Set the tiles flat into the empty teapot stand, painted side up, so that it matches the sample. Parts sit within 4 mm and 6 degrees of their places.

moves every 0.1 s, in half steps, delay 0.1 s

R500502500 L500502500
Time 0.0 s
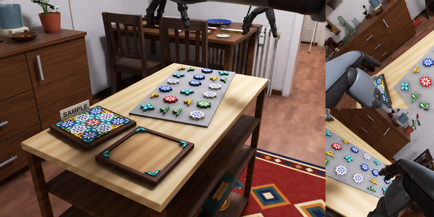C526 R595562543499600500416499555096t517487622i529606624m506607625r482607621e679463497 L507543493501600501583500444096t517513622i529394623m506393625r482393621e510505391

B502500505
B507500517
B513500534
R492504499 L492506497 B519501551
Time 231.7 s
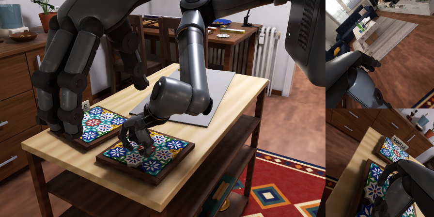C526 R482613418500600500432500573012t517526609i526566609m506544575r487540567e526532480 L482531323500600500565500576096t517513622i529394623m506393625r482393621e576483296

R529504623500524498500e525482597
R530502629500524500500e533482598
R529502627500524500500e541480595
R529504627502524498500e546478589
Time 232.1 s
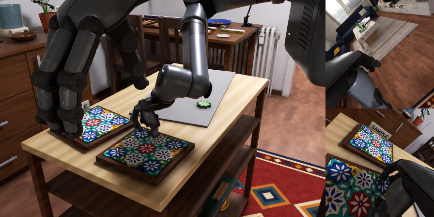C526 R488613443499600500444500583014t517525608i526568609m506544575r487540567e532529500 L482531323500600500565500576096t517513622i529394623m506393625r482393621e576483296

R528504629502526498500e554476586
R530504629500526498500e557474577
R529502627500524500500e562472572
R529502627502524500500e565470566
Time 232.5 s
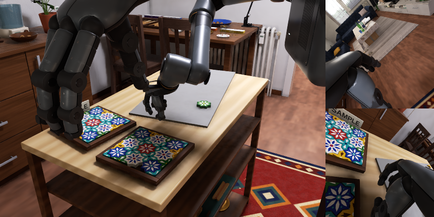C526 R494613471500600499461501592014t517525608i526568609m506544575r487540567e543525519 L482531323500600500565500576096t517513622i529394623m506393625r482393621e576483296

R527502627502524500500e566470558
R527502627500524500500e565466550
R529502627500524498500
R529500627500524500500
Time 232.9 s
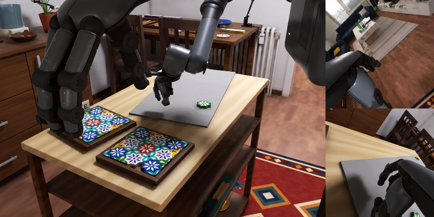C526 R501613502500600500480500598014t517525608i526568609m506544575r487540567e561517534 L482531323500600500565500576096t517513622i529394623m506393625r482393621e576483296

R529500627500524500500
R530502629500524500500e560470522
R528502629502526500500e551470519
R528502629502526500500e542476512
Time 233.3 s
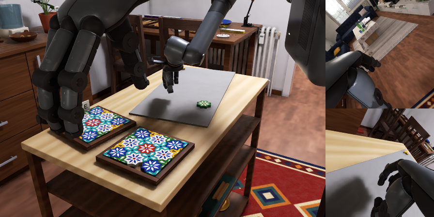C526 R507613530500600499498501600014t517525608i526568609m506544575r487540567e574512539 L482531323500600500565500576096t517513622i529394623m506393625r482393621e576483296

R527500627500524500500e540478511
R529500627500524500500
R529502627502524500500
R529502627502524500500
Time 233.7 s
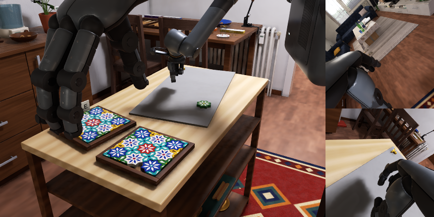C526 R512613554500600499514501599014t517525608i526568609m506544575r487540567e579510541 L482531323500600500565500576096t517513622i529394623m506393625r482393621e576483296

R530500629500524500500
R527500627500524502500
R527500627502524502500e490506497
R527504627502524500500
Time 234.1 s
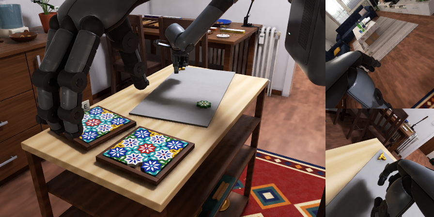C526 R519613585500600499534501594014t517525608i526568609m506544575r487540567e580512541 L482531323500600500565500576096t517513622i529394623m506393625r482393621e576483296

R525508626502522500500
R523518612502520500500
R519524596502518500500
R514526573502514500500
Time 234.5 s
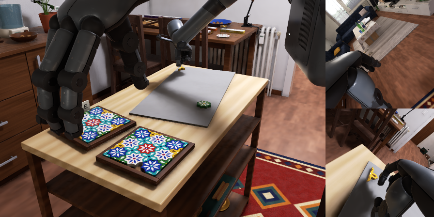C526 R525616610500600499549501587014t517525608i526568609m506544575r487540567e571523538 L482531323500600500565500576096t517513622i529394623m506393625r482393621e576483296

R509522549502510500500
R504518528
R502514514502502500500
hold
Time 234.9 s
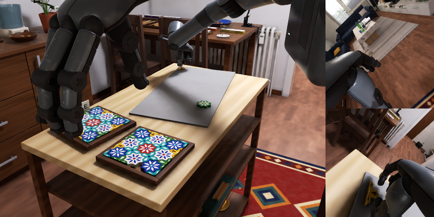C526 R527620620500600498554501584014t517525608i526568609m506544575r487540567e565534532 L482531323500600500565500576096t517513622i529394623m506393625r482393621e576483296

hold
R498504502
hold
hold
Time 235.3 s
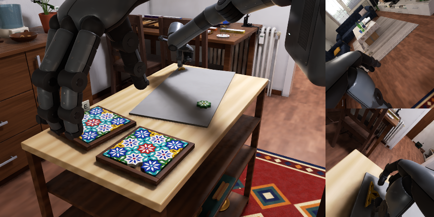C526 R527620620500600499555501584014t517525608i526568609m506544575r487540567e563538530 L482531323500600500565500576096t517513622i529394623m506393625r482393621e576483296

R502516500t500503500i500497500
R502518500t500505500i499494500
hold
Ri499494500
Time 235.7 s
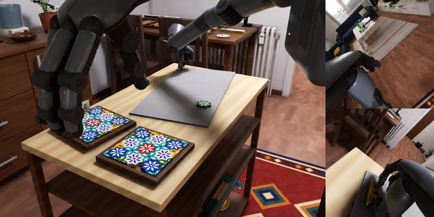C526 R528622620500600499555501584010t517528608i526565610m506544575r487540567e562540529 L482531323500600500565500576096t517513622i529394623m506393625r482393621e576483296

Ri500494500
Rt500501500i500494500
Rt500502500i500494499
Rt500504500i500494499
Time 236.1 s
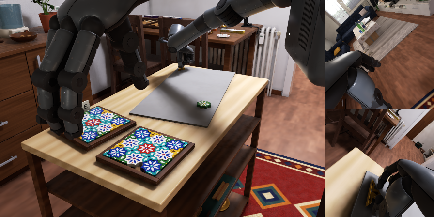C526 R528622620500600499555501584003t517531608i525556610m506544575r487540567e562540529 L482531323500600500565500576096t517513622i529394623m506393625r482393621e576483296

Rt500504500i500495500
Rt500505500i500497500
R498496502t500505500
R498486500t500505500
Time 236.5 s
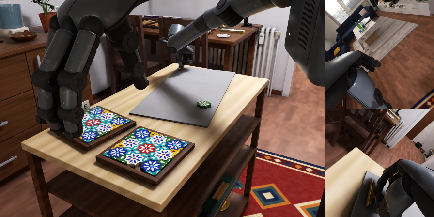C526 R527622620500600499555501584000t517536608i524551609m506544575r487540567e562539529 L482531323500600500565500576096t517513622i529394623m506393625r482393621e576483296

R496476488500498500500t500505500e536416546
R496470472500496500500t500500499
R493474446500492500500t501502498i500497498m500500499r500500499
R486478423498486500500m500500497r500500497
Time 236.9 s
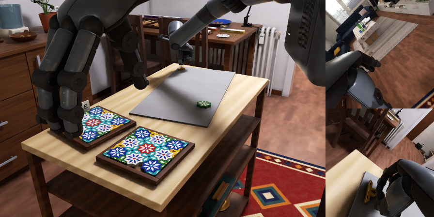C526 R526616616500600500553500585000t517538608i524551609m506544575r487540567e571522538 L482531324500600500565500576096t517513622i529394623m506393625r482393621e576483296

R478488400498480500500t501505498i500495498
R474496382498478500500t500502499i500498499m500500497r500500497
R471504373498476500500m500500497r500500497
R468504371498476500500m500500497r500501498e521470503
